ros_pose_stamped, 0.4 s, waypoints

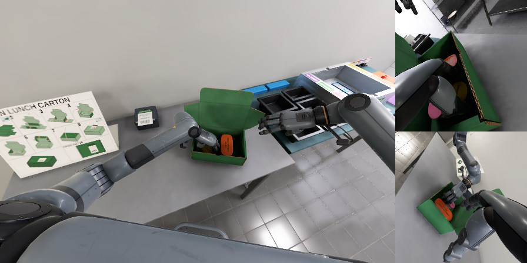R 517 -249 991, 30 22 -93, -13 97 19, 96, tips 17 -13 122, 29 105 124, 6 107 124, -18 107 121. L 489 14 821, -1 0 -100, -10 100 0, 38, tips 16 -19 123, 26 -72 124, 6 -75 125, -14 -68 121. Base. Head 8 52. Camera 124 11 1445, 61 9 -79, 14 -99 0
right_pose: {position: {x: 0.5165, y: -0.2491, z: 0.9914}, orientation: {x: -0.047, y: 0.981, z: 0.106, w: 0.156}}
right_gripper: {position: 0.0960}
right_thumb: {thumb_x: 0.0167, thumb_y: -0.0128, thumb_z: 0.1218}
right_index: {index_x: 0.0290, index_y: 0.1053, index_z: 0.1237}
right_middle: {middle_x: 0.0056, middle_y: 0.1072, middle_z: 0.1243}
right_ring: {ring_x: -0.0180, ring_y: 0.1066, ring_z: 0.1208}
left_pose: {position: {x: 0.4892, y: 0.0140, z: 0.8214}, orientation: {x: 0.049, y: -0.999, z: -0.001, w: 0.005}}
left_gripper: {position: 0.0384}
left_thumb: {thumb_x: 0.0164, thumb_y: -0.0186, thumb_z: 0.1233}
left_index: {index_x: 0.0258, index_y: -0.0718, index_z: 0.1242}
left_middle: {middle_x: 0.0056, middle_y: -0.0753, middle_z: 0.1246}
left_ring: {ring_x: -0.0145, ring_y: -0.0683, ring_z: 0.1212}
base: {forward: 0.0000, left: 0.0000, turn_left: 0.000}
head: {pan: 0.141, tilt: 0.909}

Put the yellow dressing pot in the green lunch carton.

right_pose: {position: {x: 0.5167, y: -0.2491, z: 0.9914}, orientation: {x: -0.047, y: 0.981, z: 0.106, w: 0.156}}
right_index: {index_x: 0.0286, index_y: 0.1064, index_z: 0.1236}
right_middle: {middle_x: 0.0056, middle_y: 0.1072, middle_z: 0.1242}
right_ring: {ring_x: -0.0184, ring_y: 0.1068, ring_z: 0.1207}
left_pose: {position: {x: 0.4893, y: 0.0139, z: 0.8202}, orientation: {x: 0.050, y: -0.999, z: -0.001, w: 0.005}}
left_gripper: {position: 0.0380}
left_thumb: {thumb_x: 0.0164, thumb_y: -0.0176, thumb_z: 0.1233}
left_index: {index_x: 0.0258, index_y: -0.0729, index_z: 0.1245}
left_middle: {middle_x: 0.0056, middle_y: -0.0762, middle_z: 0.1246}
left_ring: {ring_x: -0.0144, ring_y: -0.0684, ring_z: 0.1211}
